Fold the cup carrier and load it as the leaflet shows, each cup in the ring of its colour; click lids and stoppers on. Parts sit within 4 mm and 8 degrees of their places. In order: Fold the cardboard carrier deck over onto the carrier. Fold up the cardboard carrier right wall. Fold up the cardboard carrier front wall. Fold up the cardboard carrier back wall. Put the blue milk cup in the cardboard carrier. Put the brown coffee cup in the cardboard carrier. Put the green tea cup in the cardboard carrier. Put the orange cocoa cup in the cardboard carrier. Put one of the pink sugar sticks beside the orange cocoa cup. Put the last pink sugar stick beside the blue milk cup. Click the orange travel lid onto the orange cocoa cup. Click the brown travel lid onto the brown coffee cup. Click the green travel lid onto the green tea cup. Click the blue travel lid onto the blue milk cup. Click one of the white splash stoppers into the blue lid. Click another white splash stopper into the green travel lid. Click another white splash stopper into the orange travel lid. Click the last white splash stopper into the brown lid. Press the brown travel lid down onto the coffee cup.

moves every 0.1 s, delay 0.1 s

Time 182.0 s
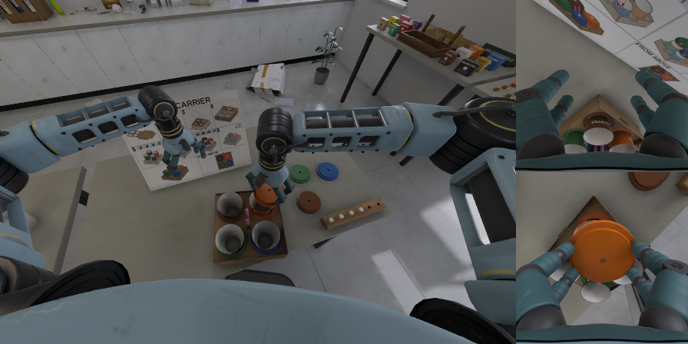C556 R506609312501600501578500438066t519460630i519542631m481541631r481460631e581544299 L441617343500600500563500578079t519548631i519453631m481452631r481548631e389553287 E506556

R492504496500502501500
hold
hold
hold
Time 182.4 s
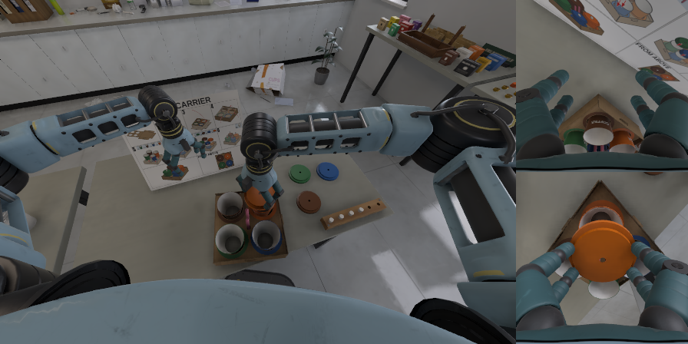C556 R501611311501600500576500435066t519460630i519542631m481541631r481460631e576545300 L441617343500600500563500578079t519548631i519453631m481452631r481548631e389553287 E506556

hold
R505509505
R508520510
R508530511
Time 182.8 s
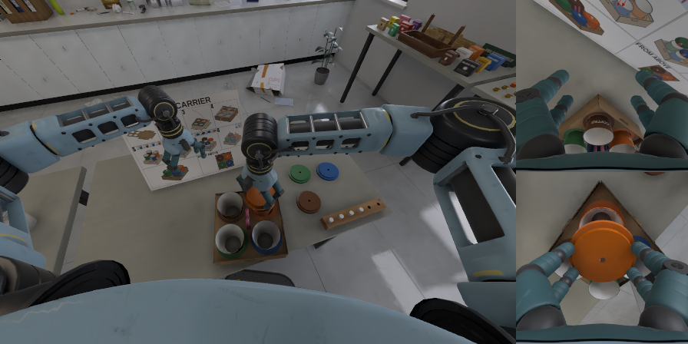C556 R502612312500600500576500435066t519460630i519542631m481541631r481460631e576546300 L441617343500600500563500578079t519548631i519453631m481452631r481548631e389553287 E506556

R505535506
R503533502
R501528499
R501522498
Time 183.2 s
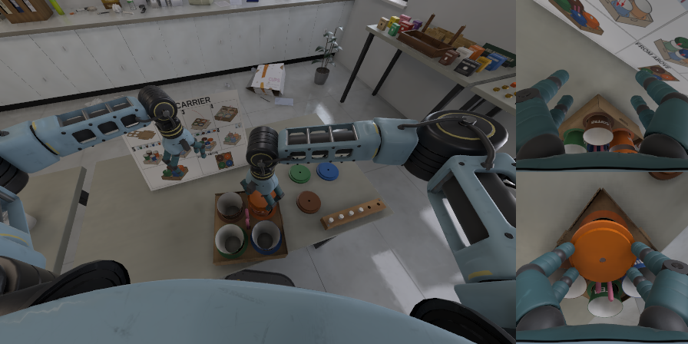C556 R503623314500600500576500435066t519460630i519542631m481541631r481460631e576551300 L441617343500600500563500578079t519548631i519453631m481452631r481548631e389553287 E506556

R501518498
R501515498
R501512499
hold
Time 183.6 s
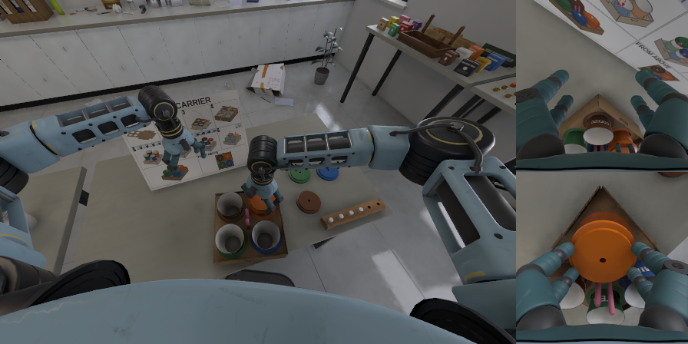C556 R503628314500600500576500435067t519460630i519542631m481542631r481460631e576554300 L441617343500600500563500578079t519548631i519453631m481452631r481548631e389554288 E506556

hold
hold
R501504499
R501499499t500506500i500490500m500491500r500509500
Rt500502500i500496500m500497500r500503500
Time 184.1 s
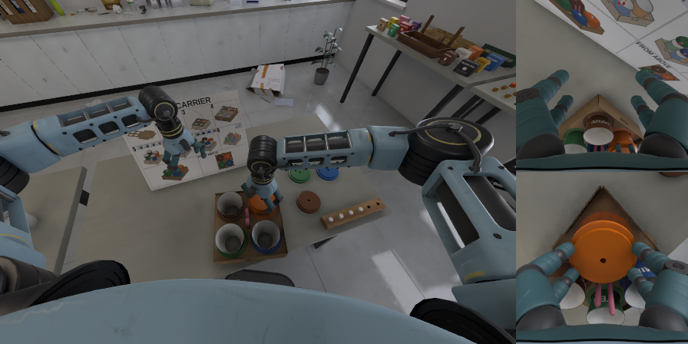C556 R503628315500600500576500435067t519460630i519543630m481542630r481461630e575554301 L441617344500600500563500578079t519548631i519453631m481452631r481548631e389554288 E506556

R501499499t500499500i500501500m500501500r500499500
Rt500497500i500503500m500503500r500497500
Rt500495500i500505500m500505500r500495500
Rt500492500i500507500m500507500r500492500
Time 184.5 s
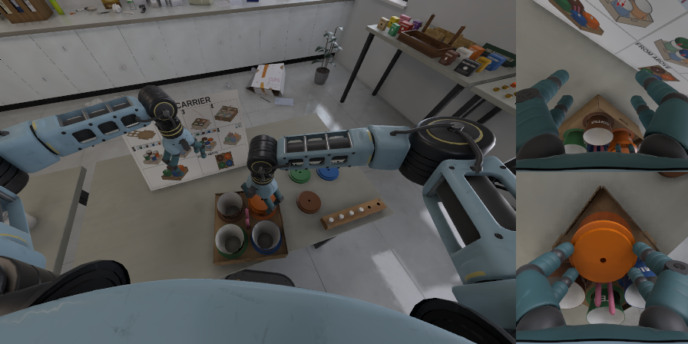C556 R503628314500600500576500435070t519459630i519544630m481543630r481459630e576554300 L441617343500600500563500578079t519548631i519453631m481452631r481548631e389553287 E506556

Rm500505500r500492500
Rt500497501i500501501m500501501
Rt500500501i500498501r500498501
Rr500501501
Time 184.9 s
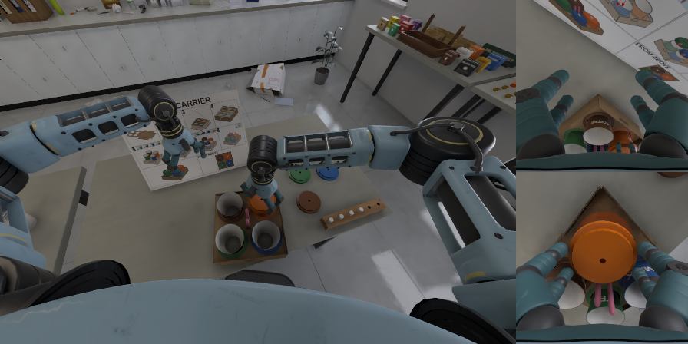C556 R503628314500600500576500435083t519451630i519550630m481549630r481451631e576554300 L441617343500600500563500578079t519548631i519453631m481452631r481548631e389553287 E506556

R501498499
R501490499
R502480499r500501500
R509472500500503500500e511484498
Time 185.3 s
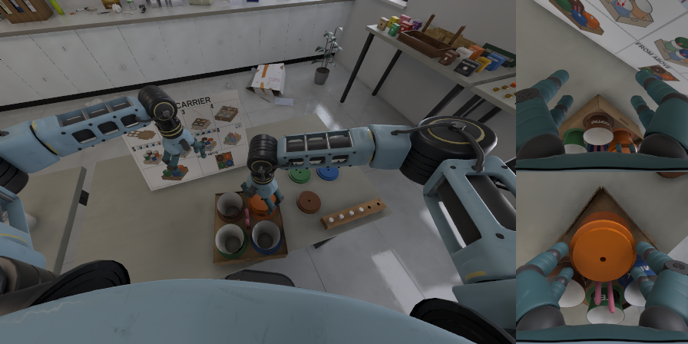C556 R503627314500600500576500435080t519452631i519548631m481548631r481452631e576554300 L441617343500600500563500578079t519548631i519453631m481452631r481548631e389553287 E506556

R519472502500506500500t500496500i500504500m500504500r500496500e518481496
R536481506500511500500e533485490
R551493508500515500500m500504500
R560503510499518500500
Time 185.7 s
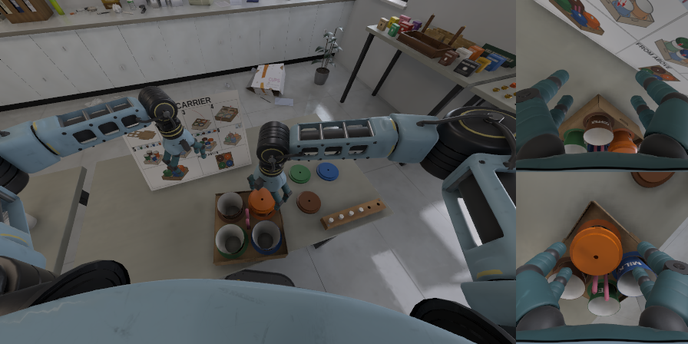C556 R510619316500600501571501430086t519449631i519551631m481551631r481449632e582548299 L441617343500600500563500578079t519548631i519453631m481452631r481548631e389553287 E506556

R563510510499519500500
R563515510499519500500
R562519510500519499500
R558522509500518499500
